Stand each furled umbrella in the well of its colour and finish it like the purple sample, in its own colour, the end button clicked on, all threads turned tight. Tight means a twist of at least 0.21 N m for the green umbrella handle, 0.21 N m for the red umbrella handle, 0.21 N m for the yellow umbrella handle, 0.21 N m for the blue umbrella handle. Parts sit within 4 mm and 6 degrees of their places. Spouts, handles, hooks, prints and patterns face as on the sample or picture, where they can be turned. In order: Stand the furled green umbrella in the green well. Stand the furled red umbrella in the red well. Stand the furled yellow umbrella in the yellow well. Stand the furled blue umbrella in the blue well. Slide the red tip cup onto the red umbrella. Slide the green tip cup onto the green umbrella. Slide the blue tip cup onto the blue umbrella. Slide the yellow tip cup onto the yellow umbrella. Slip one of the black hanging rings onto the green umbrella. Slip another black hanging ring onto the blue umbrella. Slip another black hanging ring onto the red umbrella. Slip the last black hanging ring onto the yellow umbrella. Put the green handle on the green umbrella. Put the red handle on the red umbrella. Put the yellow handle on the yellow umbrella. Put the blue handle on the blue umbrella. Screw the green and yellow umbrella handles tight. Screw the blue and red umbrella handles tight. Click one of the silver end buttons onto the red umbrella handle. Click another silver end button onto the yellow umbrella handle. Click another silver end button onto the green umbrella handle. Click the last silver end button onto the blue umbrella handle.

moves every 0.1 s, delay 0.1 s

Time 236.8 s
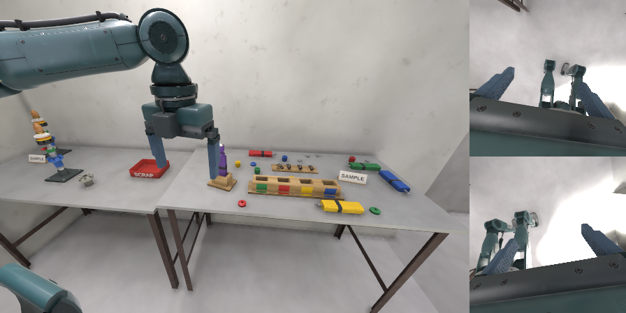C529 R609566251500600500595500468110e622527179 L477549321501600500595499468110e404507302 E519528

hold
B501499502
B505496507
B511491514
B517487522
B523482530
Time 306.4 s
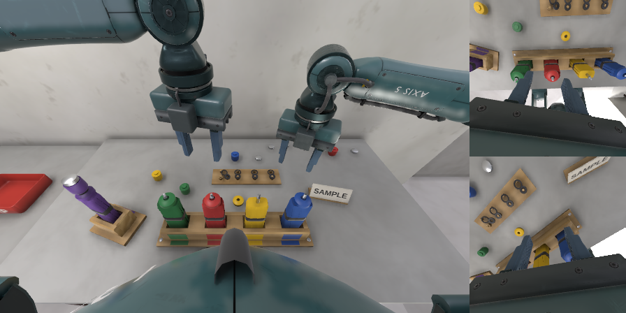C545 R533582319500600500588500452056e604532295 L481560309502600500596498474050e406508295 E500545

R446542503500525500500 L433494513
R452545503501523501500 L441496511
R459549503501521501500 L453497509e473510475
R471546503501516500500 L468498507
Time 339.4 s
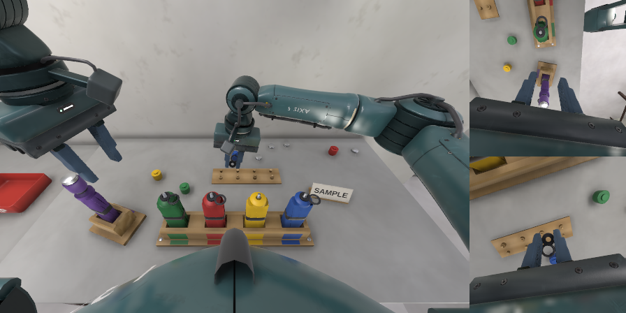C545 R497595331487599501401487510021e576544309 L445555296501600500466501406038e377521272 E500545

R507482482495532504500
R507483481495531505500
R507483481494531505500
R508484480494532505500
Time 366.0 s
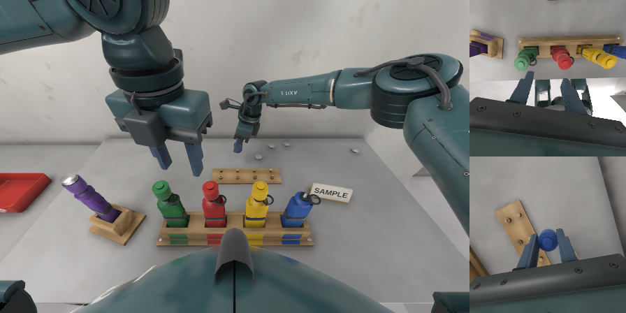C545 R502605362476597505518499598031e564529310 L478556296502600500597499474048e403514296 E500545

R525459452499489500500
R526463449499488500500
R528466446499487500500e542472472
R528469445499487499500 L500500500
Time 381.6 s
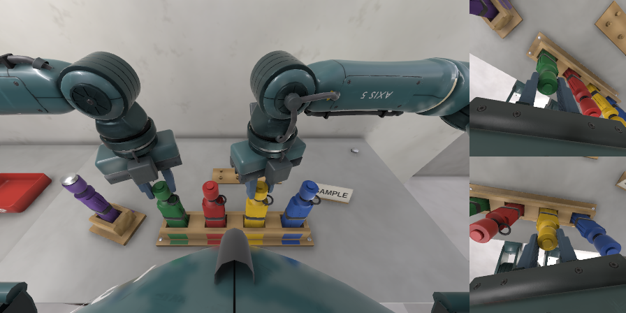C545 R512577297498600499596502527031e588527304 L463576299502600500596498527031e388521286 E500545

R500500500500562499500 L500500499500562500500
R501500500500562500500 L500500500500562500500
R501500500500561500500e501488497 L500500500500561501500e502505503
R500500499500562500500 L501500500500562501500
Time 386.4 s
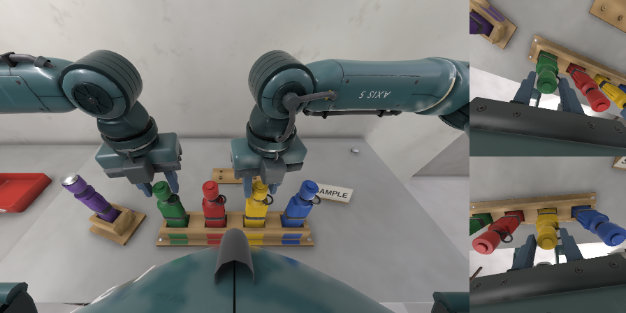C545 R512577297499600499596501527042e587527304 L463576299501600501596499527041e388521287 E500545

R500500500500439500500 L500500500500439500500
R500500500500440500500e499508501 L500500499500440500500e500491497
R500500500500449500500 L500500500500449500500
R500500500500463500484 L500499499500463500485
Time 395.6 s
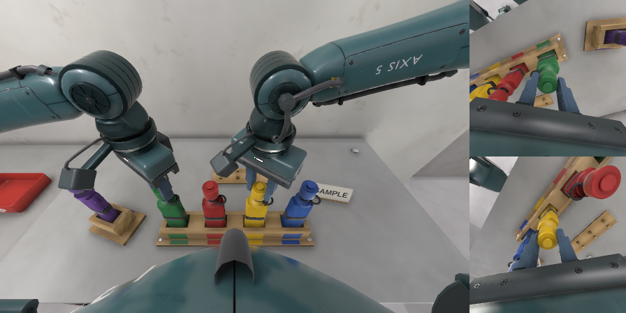C545 R512578297500600499428501569031e585504296 L463576298501600500427501569031e389535290 E500545

R500500500500538500500 L500500500500538500500
R500500500500522500500 L500500500500522500500
hold
hold
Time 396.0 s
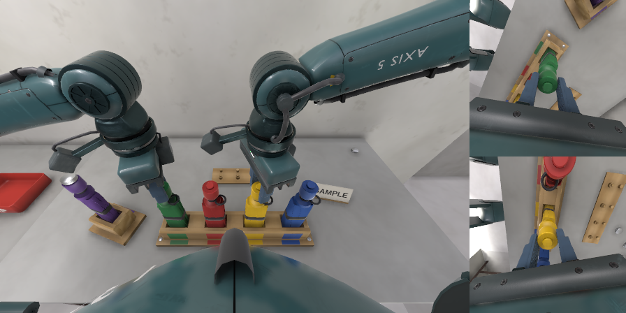C545 R512578297500600499466501594031e584499294 L463576298501600500466501594031e389536291 E500545

hold
R500500500500487500511 L500500500500486500510
R500500500499471500500 L500500500500471500500
R500500500499456500500 L500500500500456500500e498493498
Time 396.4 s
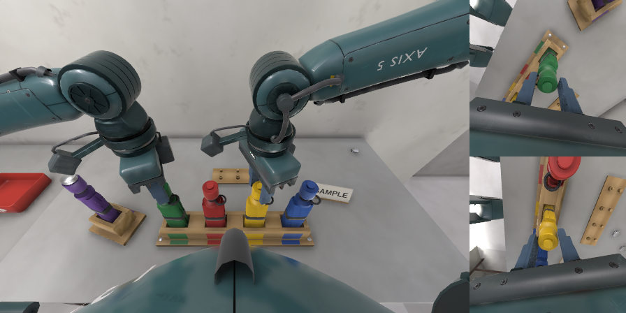C545 R512578297500600499455501589040e584500295 L463576298501600500455501589041e389536290 E500545

R500500500500445501500 L500500500500445500500
R500500500500440501500e504513506 L500500500500440500500
R501500499500438500500 L501500500500438500500
R500500500500439500500 L500500500500439500500
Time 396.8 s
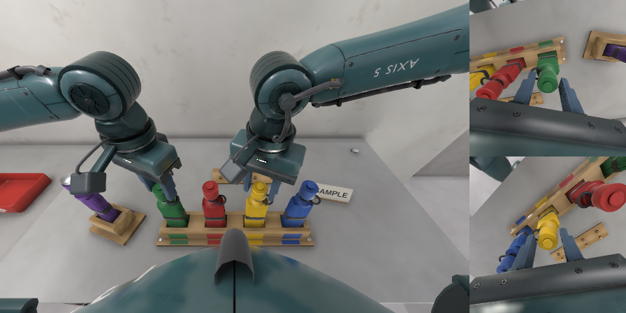C545 R512578297499600498405500532042e586506297 L463576298502600500405501532041e388534290 E500545

R500500500500439500500 L500500500500439500500e501493499
R501500500500439500500 L500500500500439500500
R501500500500440500500 L501499500500440500500
R500500500500438500500e502511504 L500500500500438500500e500492499
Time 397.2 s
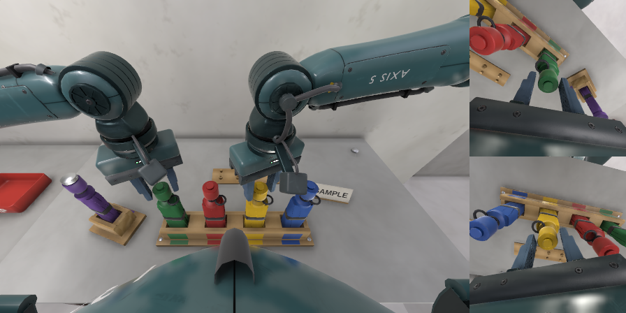C545 R512578297500600499420499440042e587514300 L463576298501600500420501440041e388531289 E500545

R500500500500438500500 L500500500500438500500
R500499500500438500500 L500500500500438500500
R500500500500439500500 L500500500500439500500e500492498
R500500501500440501500 L500500501499439500500
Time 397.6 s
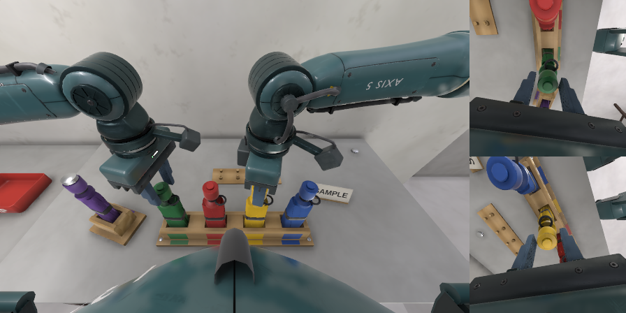C545 R512577297500600500485500401042e587517302 L463576298501600500485501401041e388529289 E500545

R500500500500439500500e501509502 L500499500500439500500
R500500500500439500500 L500500500500439500500
R500500500500441500500 L500500500500442500500e498491497
R500500500500449500500 L500500501500449500500
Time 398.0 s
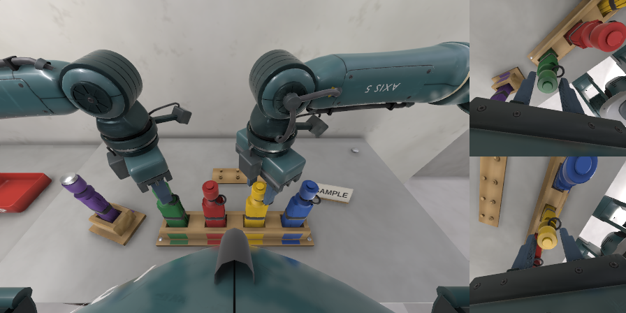C545 R512577297499600500565501424042e587521303 L463576298501600500565499424041e388526288 E500545

R500500500500464500484 L500499501500463500485
R500500500500491500500 L500500500500491500500
R500500500500519500500 L500500500500519500500
R500500500500540500500 L500500499500540500500
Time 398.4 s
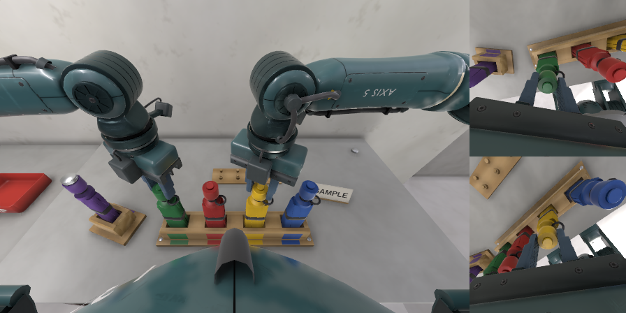C545 R512577297499600500587501451032e588525303 L463576298501600500587499451031e388524288 E500545

R500500500500550500500e499488497 L500500500500550500500
R500500500500554500500 L500500500500554500500
R500500500500554500500 L500500500500554500500e500504501
R500500500500554500500 L500500500500554500500
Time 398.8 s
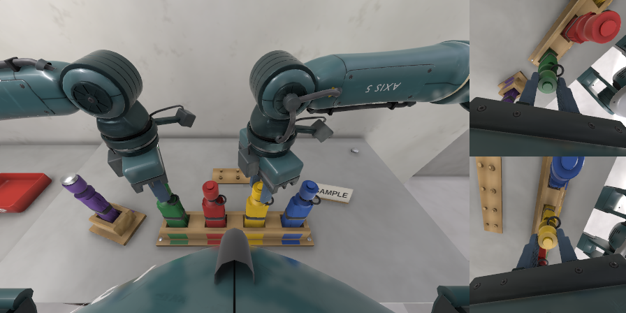C545 R512577297499600500535500406031e588521302 L463576298501600500535500406031e388526288 E500545

R500500499500554500500 L500500500500554500500
R500500499500554500500 L500500500500554500500
R500500499500554500500e498487496 L500500500500554500500e500505501
R500500500500554500500 L500501500500554500500
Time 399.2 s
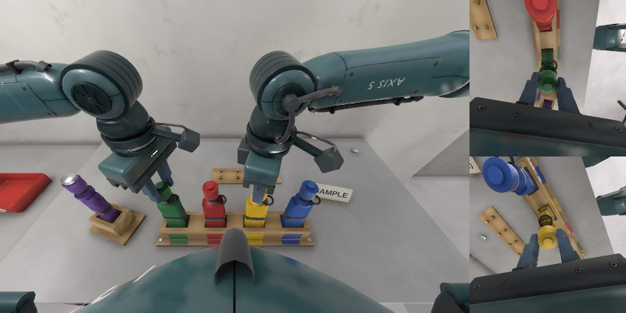C545 R512577297499600500451499413031e587516301 L463576298501600500451500413031e388529289 E500545

R500500500499554500500 L500501500501554500500
R500500500499554500500 L500500500501554500500
R500500500500554499500e497486496 L499500500500555500500e500504500
R499500499500554499500 L499500500500554500500
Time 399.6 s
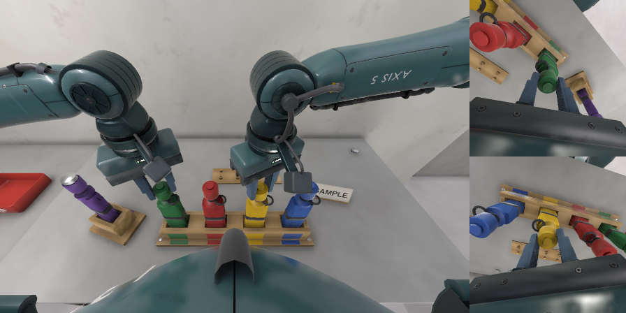C545 R512577297499600499407499462031e587512300 L463576298501600500407501462031e388532290 E500545

R500500500500554500500 L500501500501553500500
R500500500500548500500 L500501500501548500500
R500500500500538500500 L500500500500539500500
R500500500500523500500 L500500500499524500500
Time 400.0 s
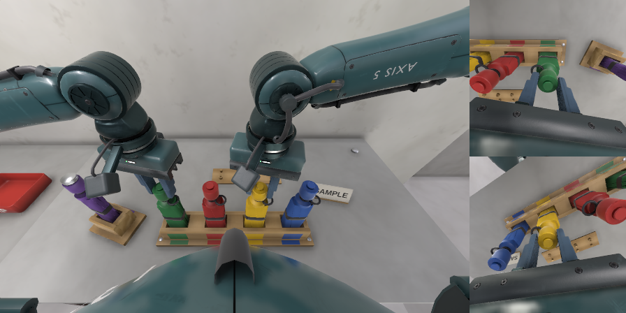C545 R512578297500600499405500530032e586508298 L463576298501600501405501530032e388534290 E500545

R500500500500510500500
hold
hold
L500500499500504500490
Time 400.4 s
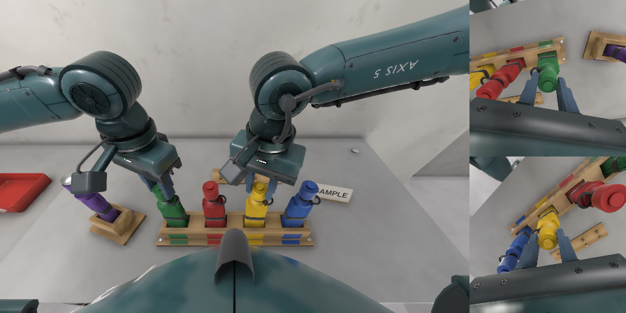C545 R512578297500600499409500542031e586506297 L463576298501600500409501542031e389535290 E500545

L500500499501508500500
L500500499500510500500e499497499
L500500500500509500500
L500500500500507500500
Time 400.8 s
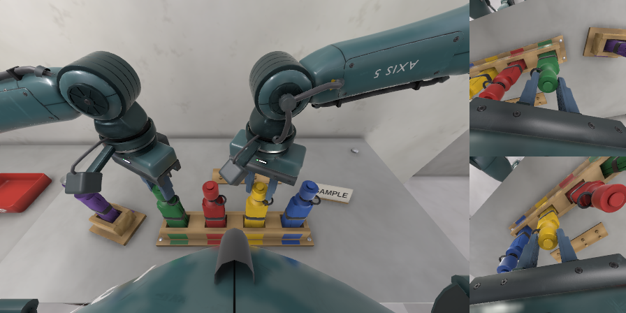C545 R512578297500600499409500542031e586506297 L463576298501600500413501550031e388534290 E500545

hold
hold
R500500500500501500517 L501500500500501500518
hold
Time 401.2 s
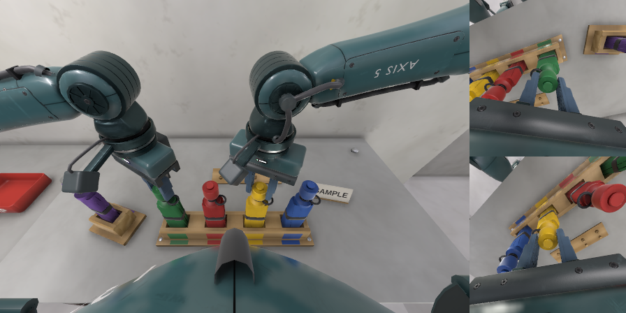C545 R512577297499600499409500542032e586506297 L463576298501600500415501553030e388534290 E500545

hold
hold
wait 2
R500499500 L500499500
R500493500 L500493500
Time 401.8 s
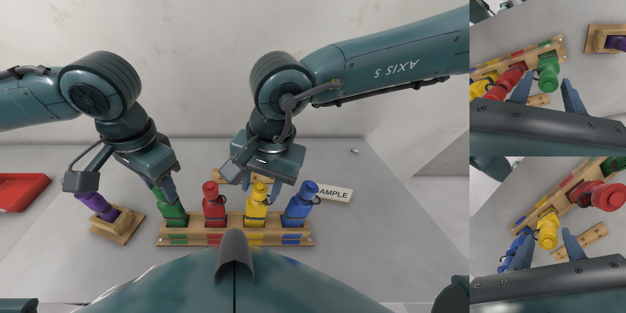C545 R512577297499600499410500543048e586506297 L463576298501600500415501553048e389534290 E500545

R500487501500498500500 L500487500500498500500
R501482500500487500500e502493495 L500482500500487500500
R501482500500474500504 L501482500500474500504
R504485500500461500500 L504485500500460500500
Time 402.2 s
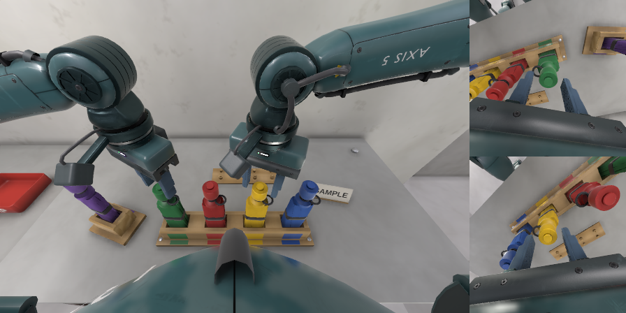C545 R512573297500600499407500536048e586505296 L463572298502600500412501547048e389532290 E500545

R508490500500453500500 L508490500500451500500
R511493500500448500500 L511494500499447500500e508484504
R511496500500447500500 L511495500500446500500
R510497500500447500500 L510496500500445500500
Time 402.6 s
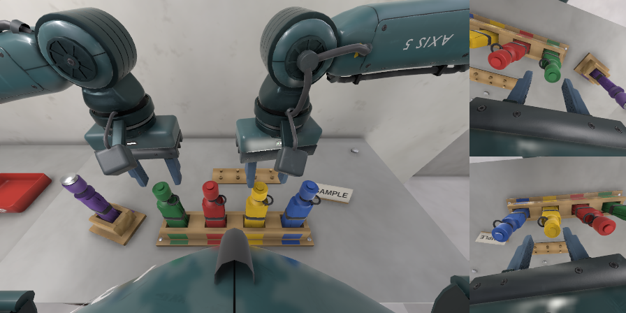C545 R515568297500600499403499474052e590508296 L466567298501600500401501484052e392526291 E500545

R510497501500447500500e510512500 L510498500500445500500
R510498501500447500500e509511499 L510498500499445500500
R510499500500447500500e510512499 L510498500500446500500
R510499499500446500500 L510498500500445500500
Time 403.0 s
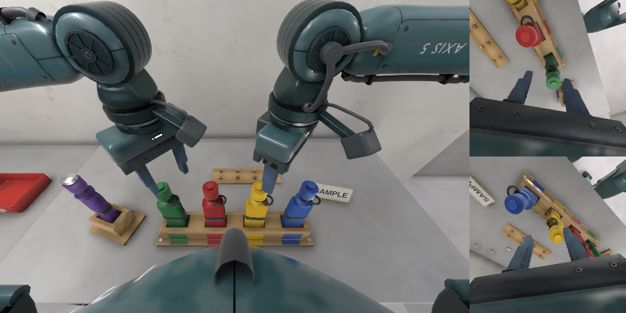C545 R519567297499600500448499415052e594514296 L470566298501600500441501419052e395521293 E500545

R510498500500446500500 L510499501500445499500e506484499
R509499501500447500500 L509499501500445499500
R509499501500446500500 L509499500500445500500
R509500500500446500500 L509499500500445500500
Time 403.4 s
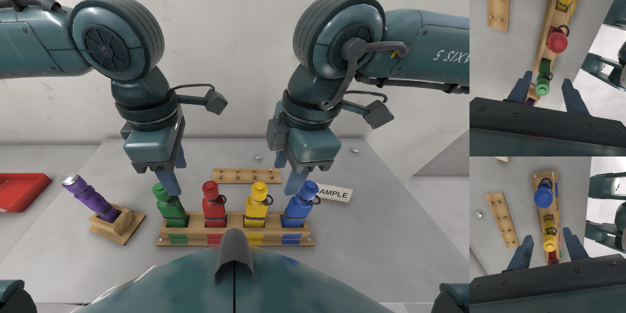C545 R523566297499600500521500402052e598519296 L474565298502600500515500401052e398514293 E500545

R509500500500446500500e507511498 L509500500500445500500e509484498
R509500500500446500500e507509497 L509500500500445500500e509482497
R510499500500446500500 L510499500499445500500e510482497
R510500501500446500500 L510500500500445499500e510484498
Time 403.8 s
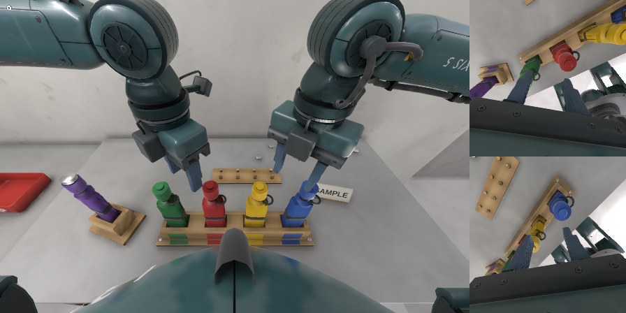C545 R526566297499600499583501445052e601524295 L478565298501600500581499441052e402508293 E500545

R510501501500447500500e508502494 L510501500500445500500e511484498
R510501500500447500500e509500493 L510501500500445500500e512483497
R511501500500447500500e509505494 L511500500500445500500e513483496
R511502500500448500500e509504493 L511501500500447500500e514483495
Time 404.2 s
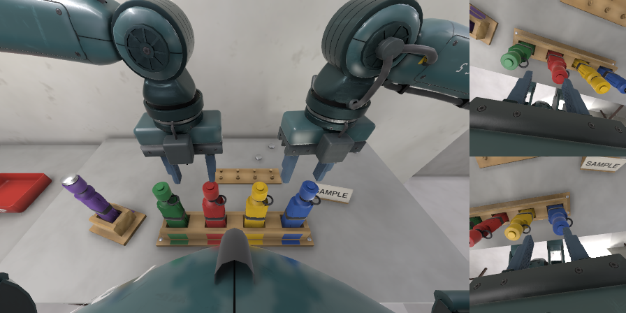C545 R531566298499600499598501518052e605527293 L482565298501600500599499516052e407501292 E500545

R511502500500450500500e510500491 L511502500500449500500e514483495
R510503500501457500500e509502493 L510503499500456500500e513486496
R508504500500465500500e507506495 L508504499500465500500e511489497
R505504500500476500500 L505505500500476500500e507493498
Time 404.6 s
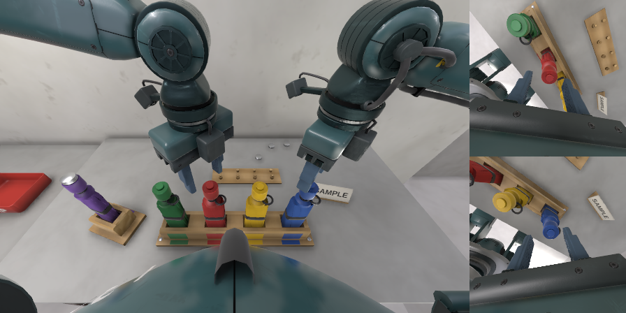C545 R535567298499600499559501581052e609529290 L487566298501600500559500581052e415493290 E500545

R502503500500486500500 L502503500500485499500e504495498
R500502500500494500500
R500501500500498500500 L500501500500498500500
hold
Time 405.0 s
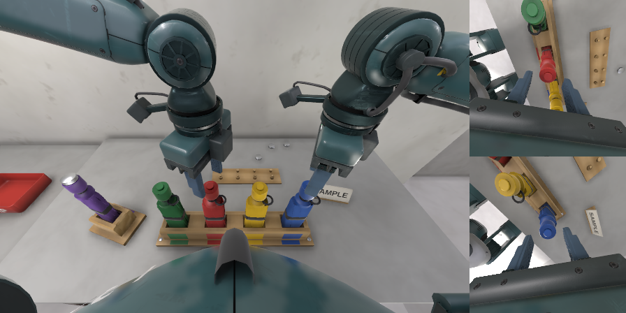C545 R536568298499600499543501590052e610530289 L488567298501600500543500590052e415492289 E500545

hold
R500506500 L500505500
R500512500500500499496 L500512500500500500496
R500518500 L500518500
